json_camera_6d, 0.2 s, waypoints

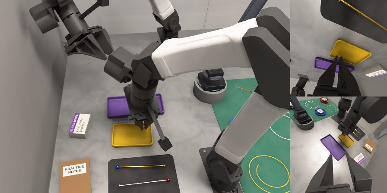R -103 -118 771, 51 86 7, -45 34 -82, 40. L -4 82 751, -8 42 90, -96 20 -18, 9. Camera 635, 0 -69 -72
{"right": {"position": [-0.103, -0.118, 0.771], "rotation": [0.730, -0.390, -0.561, -0.453, 0.338, -0.825], "gripper": 0.040}, "left": {"position": [-0.004, 0.082, 0.751], "rotation": [0.260, 0.884, -0.388, -0.962, 0.202, -0.184], "gripper": 0.009}}

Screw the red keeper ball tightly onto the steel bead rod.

{"right": {"position": [-0.103, -0.118, 0.771], "rotation": [0.726, -0.386, -0.569, -0.459, 0.345, -0.819], "gripper": 0.040}, "left": {"position": [0.006, 0.083, 0.737], "rotation": [0.143, 0.896, -0.419, -0.989, 0.111, -0.101], "gripper": 0.006}}
